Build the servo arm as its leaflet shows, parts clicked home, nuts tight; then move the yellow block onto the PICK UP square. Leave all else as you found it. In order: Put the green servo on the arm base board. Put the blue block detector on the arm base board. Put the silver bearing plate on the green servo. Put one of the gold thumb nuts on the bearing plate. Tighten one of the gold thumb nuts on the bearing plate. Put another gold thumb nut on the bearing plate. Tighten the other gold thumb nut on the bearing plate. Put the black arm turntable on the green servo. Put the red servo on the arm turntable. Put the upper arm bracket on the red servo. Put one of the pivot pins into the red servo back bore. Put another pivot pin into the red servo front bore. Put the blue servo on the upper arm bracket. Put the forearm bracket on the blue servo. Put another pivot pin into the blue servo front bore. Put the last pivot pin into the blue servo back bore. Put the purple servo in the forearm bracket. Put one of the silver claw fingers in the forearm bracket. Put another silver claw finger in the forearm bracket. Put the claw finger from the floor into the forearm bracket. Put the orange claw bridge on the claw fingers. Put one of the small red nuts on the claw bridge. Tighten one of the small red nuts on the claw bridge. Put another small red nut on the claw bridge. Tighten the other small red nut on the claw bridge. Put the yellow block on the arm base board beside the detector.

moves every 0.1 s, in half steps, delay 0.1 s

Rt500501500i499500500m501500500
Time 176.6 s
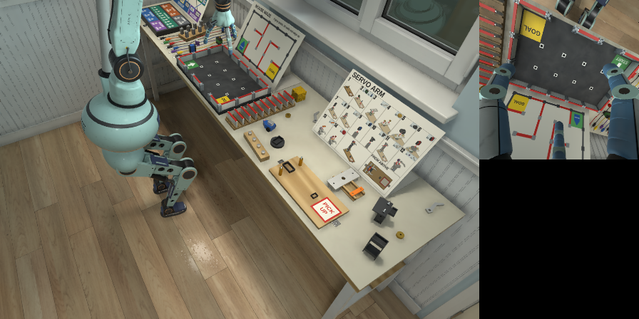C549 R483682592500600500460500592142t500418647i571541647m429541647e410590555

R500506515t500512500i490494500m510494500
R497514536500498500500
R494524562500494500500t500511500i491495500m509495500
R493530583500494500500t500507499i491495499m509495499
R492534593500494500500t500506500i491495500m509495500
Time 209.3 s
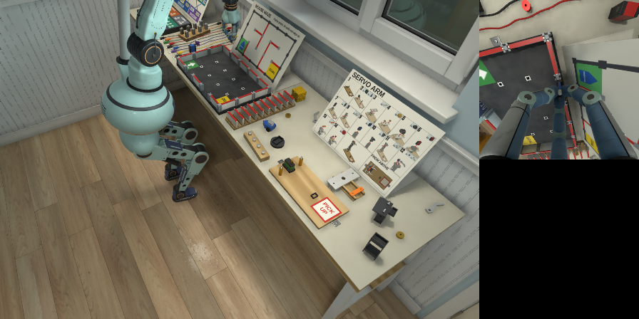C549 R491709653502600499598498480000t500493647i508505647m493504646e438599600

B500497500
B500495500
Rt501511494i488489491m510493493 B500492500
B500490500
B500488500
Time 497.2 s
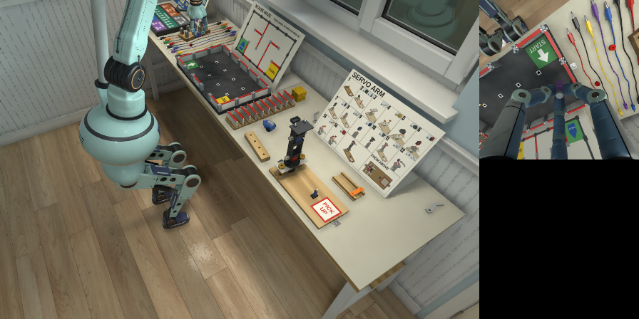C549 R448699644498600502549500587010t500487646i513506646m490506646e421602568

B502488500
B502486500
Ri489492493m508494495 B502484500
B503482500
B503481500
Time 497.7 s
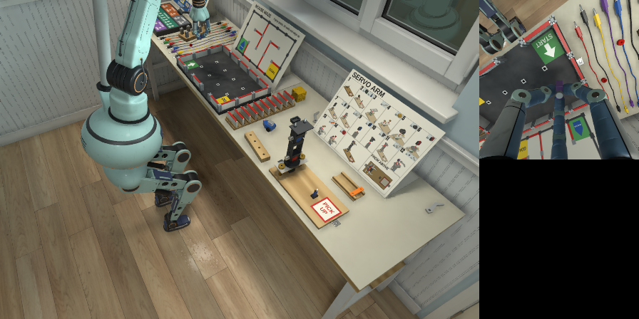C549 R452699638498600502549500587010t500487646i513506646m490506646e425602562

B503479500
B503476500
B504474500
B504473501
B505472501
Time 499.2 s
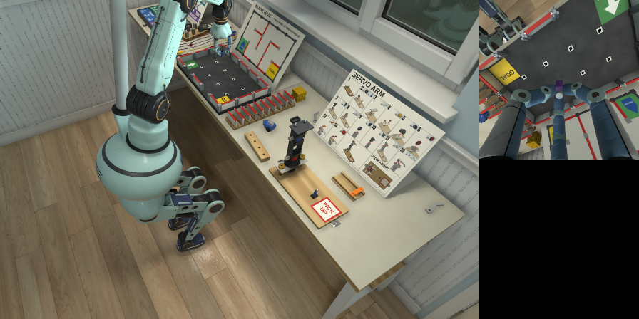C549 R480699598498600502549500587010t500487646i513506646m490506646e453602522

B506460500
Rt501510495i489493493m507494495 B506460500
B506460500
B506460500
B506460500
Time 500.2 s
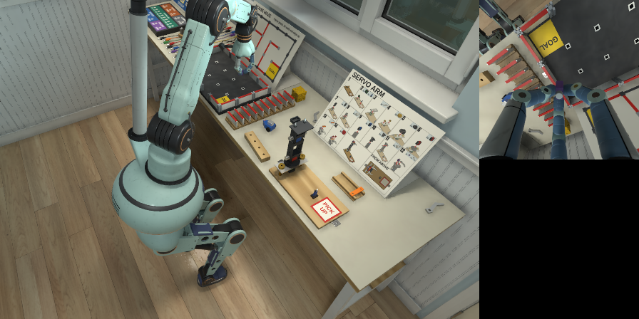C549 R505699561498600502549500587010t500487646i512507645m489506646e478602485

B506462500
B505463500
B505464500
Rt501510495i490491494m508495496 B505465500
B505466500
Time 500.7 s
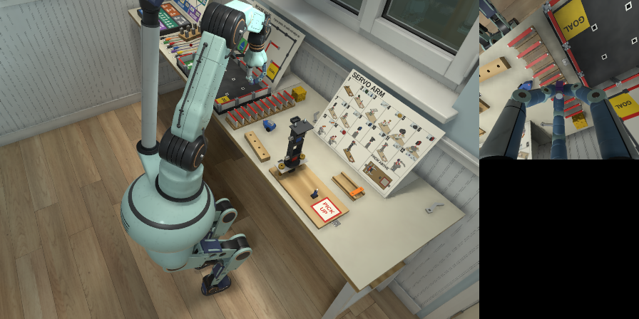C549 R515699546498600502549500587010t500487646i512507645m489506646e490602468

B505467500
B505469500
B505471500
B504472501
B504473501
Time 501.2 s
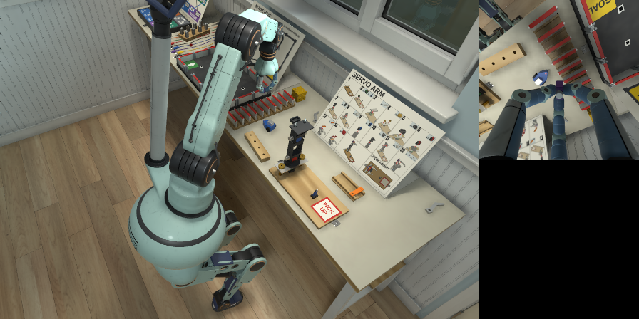C549 R527699530498600502549500587010t500487646i512507646m489506646e500602454

B504475500
B504477500
B503479500
B503480500
B502482500
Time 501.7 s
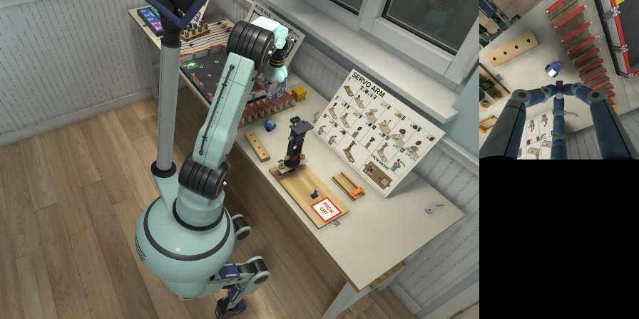C549 R534699520498600502549500587010t500487646i512507646m489506646e507602443

B502485500
B502487500
B502489500
B502491500
B501493500
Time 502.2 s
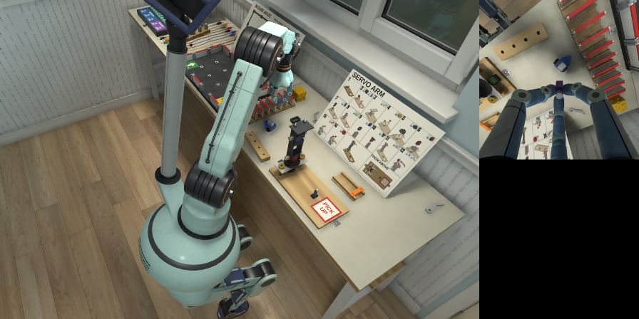C549 R539699512498600502549500587010t500487646i512507646m489506646e512602436

B501495500
Rt501511494m507495496
hold
hold
Rt501510495i489491493
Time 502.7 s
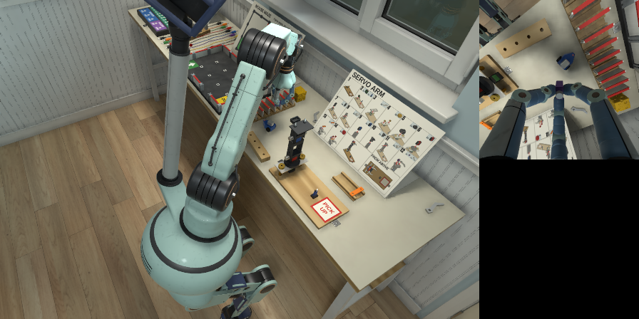C549 R540699510498600502549500587010t500488646i512507646m489506646e513602434

hold
hold
hold
R500474500
R499446498
R501424489500496500500
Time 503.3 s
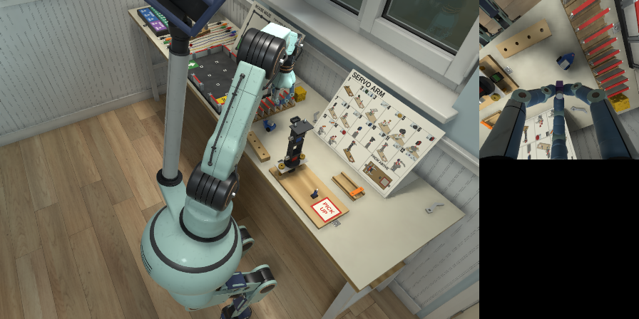C549 R540697510498600502549500587010t500488646i512507646m489506646e513602434

R503418474500492500500
R509428448500484500500
R515446424501476502500
R517460408501472502500
R517470400500470500500t501510495m507496497
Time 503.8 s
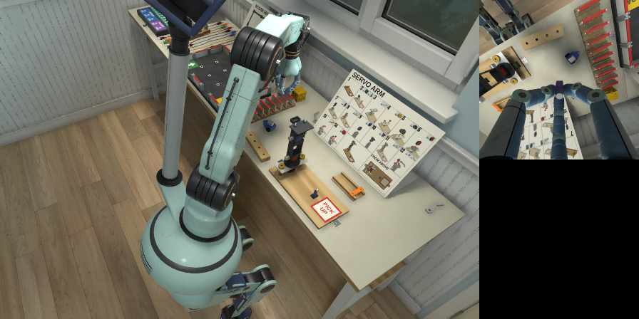C549 R542678500497600502538499592010t500488646i512507646m489506646e509595421

R516476398498468501500
R518476398498468501500
R518476400500470500500
R516476407500472500500
R511484427498476501500
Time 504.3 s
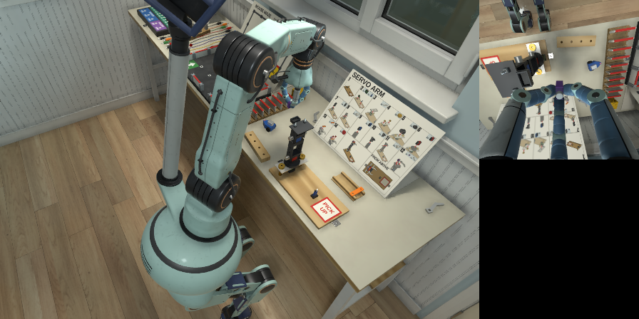C549 R547671472496600502510498599010t500488646i512507646m489506646e501588401

R509494450498484501500
R505506474498492501500
R501514489
R501512498
hold
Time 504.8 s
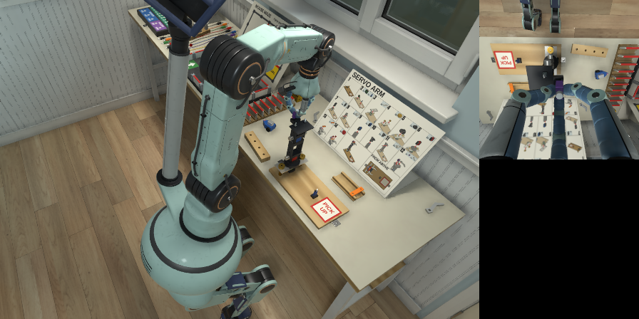C549 R549670460496600502497498600010t500488646i512507646m489506646e496587395

hold
hold
hold
R499500502497502495500
R499502502493506489500
R500504500
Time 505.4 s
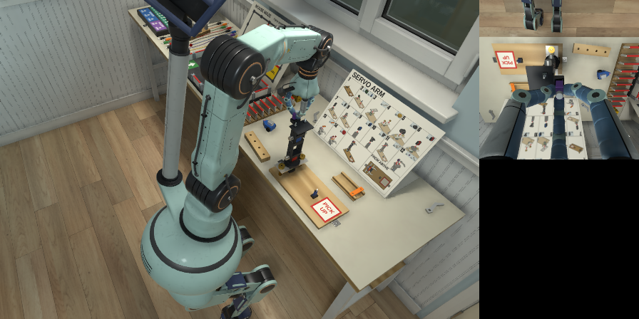C549 R549671460498600500498500600010t500488646i512507646m489506646e496587395

R500508500
R502510499
R500512500
R500510500
R500508500
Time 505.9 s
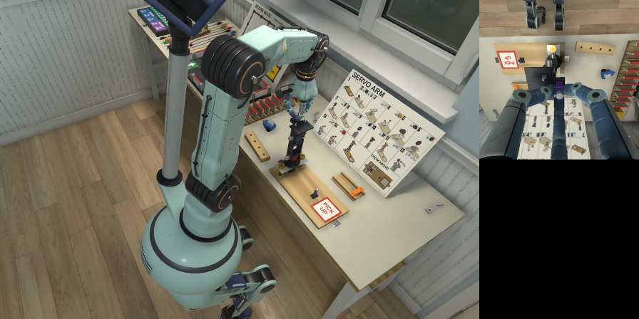C549 R550673460500600498500502600010t500488646i512507646m489506646e496587396

R500506500
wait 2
Rt500505497i495495497m503497498
Rt500501500i499500500m501500500
Rt500498500i502501500m498501500
Rt500496500i504502500m496502500
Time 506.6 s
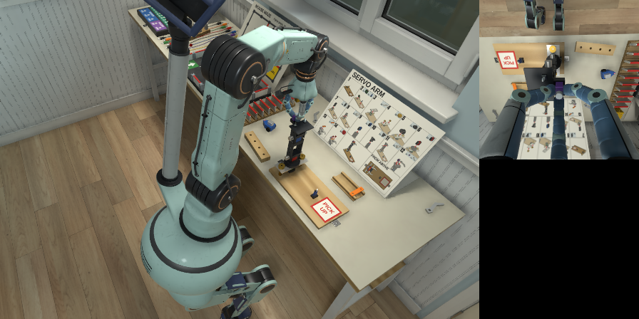C549 R549674460500600499500501600012t500486646i513507645m489506646e497587396

Rt500492500i507504501m492505500
Rt500492500i509505502
Ri510506502m495503500
Rt500498500i510506503
Ri506504502
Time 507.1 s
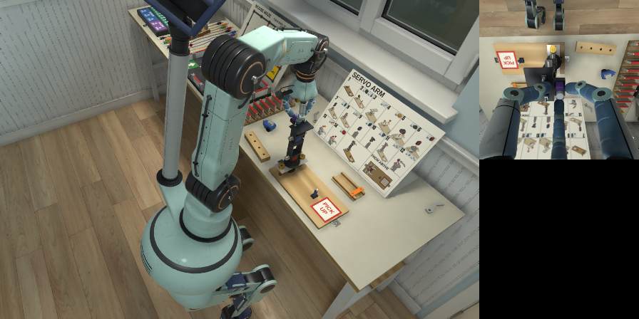C549 R550674460500600498500502600029t500477646i520511646m481511646e497587396

Ri499500501
Ri496498500
hold
hold
R500484500
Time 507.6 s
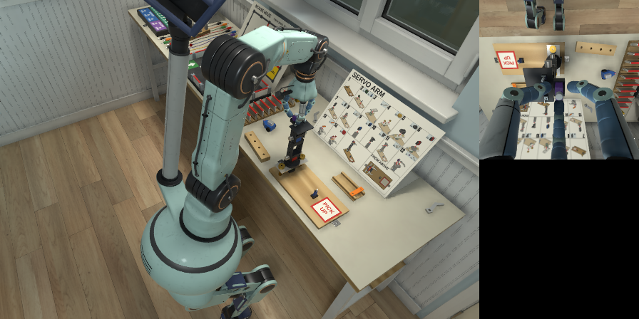C549 R549674460500600498500502600030t500477646i520512647m481511646e497587396

R500468500
R500462500
R500466500
R500478500
hold
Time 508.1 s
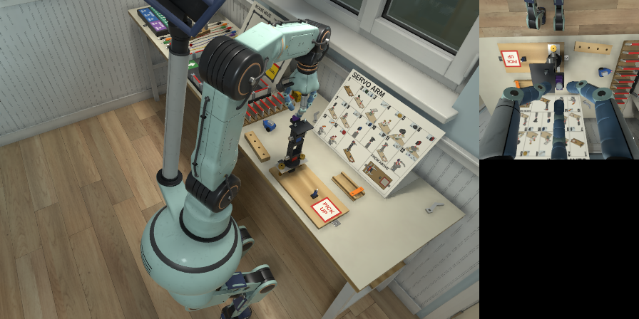C549 R549667460500600499500501600029t500477646i519511647m481511646e496587394

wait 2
Rt500497501i502501501m498502501
Rt500483505i515508505m485509505
Rt500462505i533519505m467519505
Rt500450501i545526500m456525501
Rt500457496i539523496m461522496
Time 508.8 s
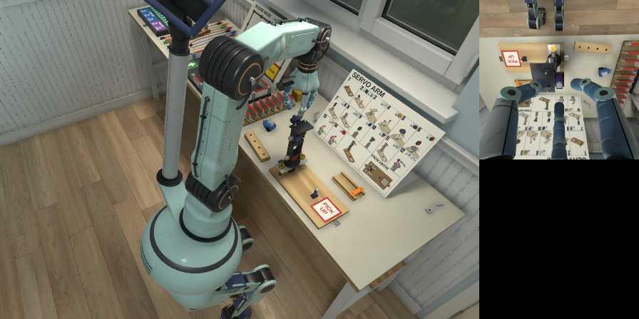C549 R549666460500600498500502600046t500468650i526515650m474515649e496587394

Ri524514494
Rt500489496
hold
hold
hold
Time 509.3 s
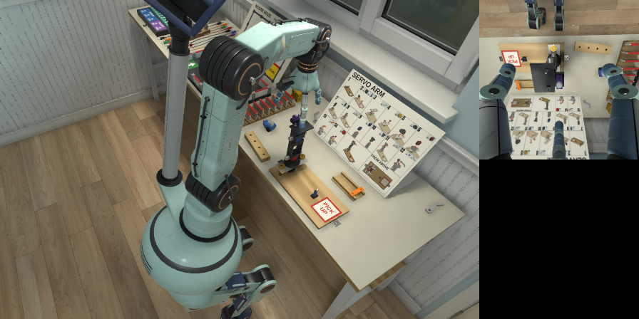C549 R550666460500600498500502600142t500418647i570540647m430540647e496587394

R503486505500504500500
R508474514500510500500t500506501i495497500m504498500
R519482532500520500500t500513500i490494500m510494499
R529500552502530499500t500513500i490494500
R539514568502540499500t500510499i491495499m509495499
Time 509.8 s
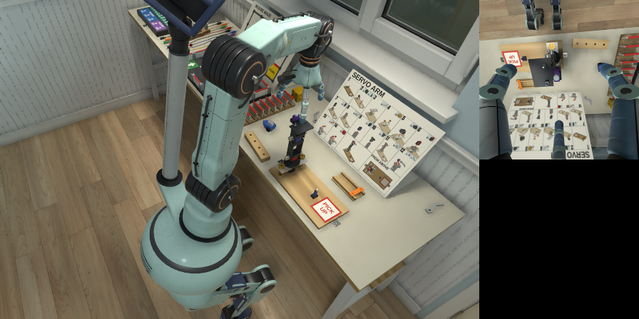C549 R552662464500600498508502600137t500423647i566538647m434538647e498587397

R546520579502548499500t500506500i491495500m510495500
R548522584502552499500t500505500i490495500m511494500
R547526583502552499500t500505500i490494500m511494500
R544534577504548499500t500506500i490494500m510494500
R539544568504542499500t500507500i490494500m510494500
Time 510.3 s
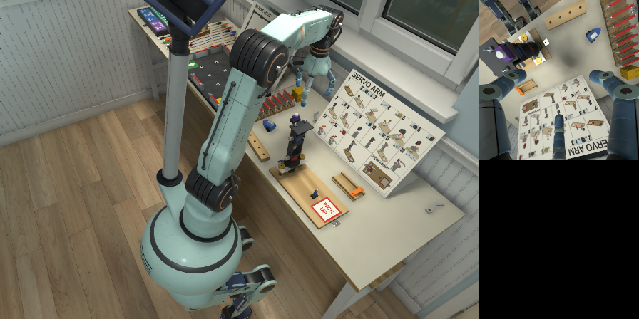C549 R562667483500600499546501589108t500435647i552531647m448530647e512594416

R527564547502528499500t500508500i490494500m511494499
R516582527502516499500t500509500i490494496m510494495
R508590512502508499500t500509500i490494492m510494491
R503588503t500509500i489494487m512493487
R500572500t500510497i490494489m510494490
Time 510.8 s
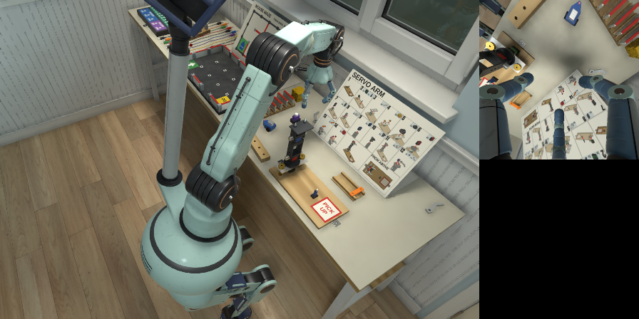C549 R569686496499600500569500572073t500448647i536520643m465520642e520602428

R499552498t500512492i490495493m510494494
R499526498t500512489i492495497m503498498
R500508500t500512489i496498500m505497500
Rt500511493i497498500
Rt500508496
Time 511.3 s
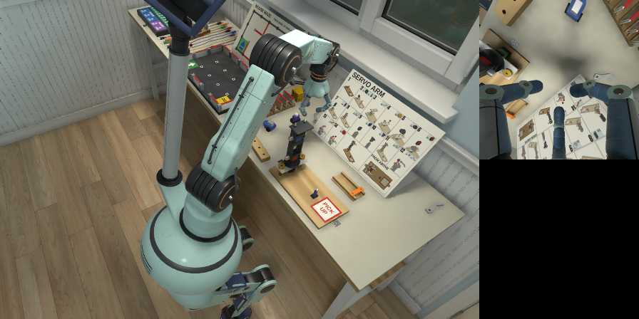C549 R569698496499600501569500572042t500466636i522513633m477513632e522604430

Rt500506499
Rt500495503i497499499m502499499
Rt500496501i495497497m505497497
Rt500502499i499500500m500500499 B501501500
Rt500506498i501501501m499501501 B507505500
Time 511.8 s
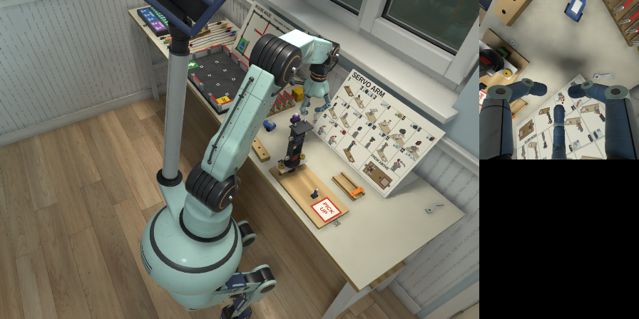C549 R569698496500600501569500572034t500470635i519511632m481511632e522604430

B519513500
R503502503m498501501 B531521500
Ri501500500 B539526500
B540527500
B536525500
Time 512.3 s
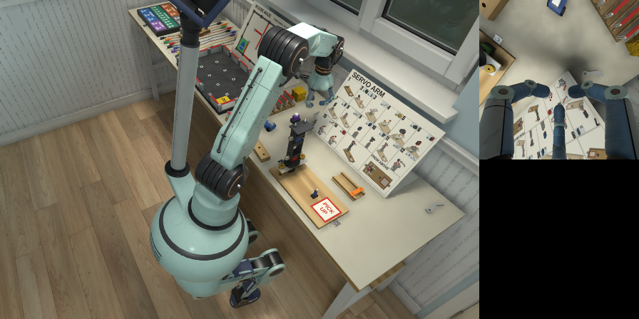C549 R575698506500600501569499572032t500476633i520512633m480512633e529604442

B528519500
B516510500
hold
hold
hold
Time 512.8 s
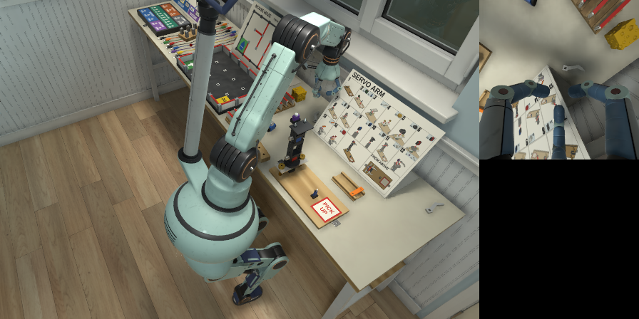C549 R584698522499600501569500572032t500476633i521512633m479512633e537604455

hold
hold
hold
hold
R496518509493510498500
